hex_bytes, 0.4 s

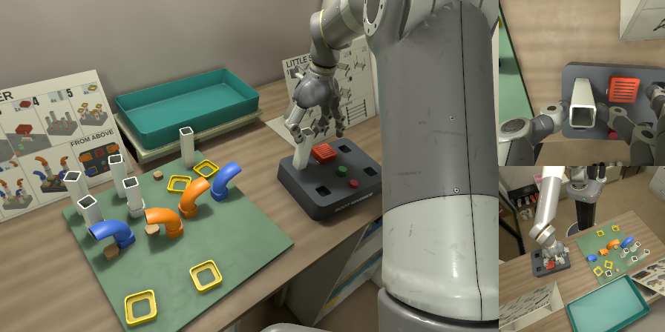R 197 522 694, 1 100 0, 87 -1 50, 27, tips 0 -25 176, 30 95 176, 0 25 177, -30 94 177. Camera 706, 5 69 73, 100 -8 0

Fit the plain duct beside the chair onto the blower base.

8017F787B800800800EB6800800800800800800800800800800800800
